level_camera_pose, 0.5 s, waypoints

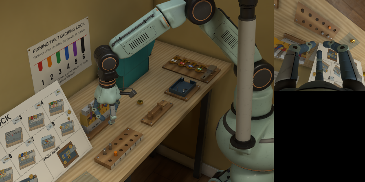R -103 943 1181, -1 100 -1, -58 -1 -81, 25, tips 0 -21 147, 17 10 146, -17 10 146. Base. Camera 1101, 0 57 82, 100 0 0
R474736545499600499442499419025t500500500i500500500m500500500 B500500500

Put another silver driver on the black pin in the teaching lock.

R474763541500600500444500417025
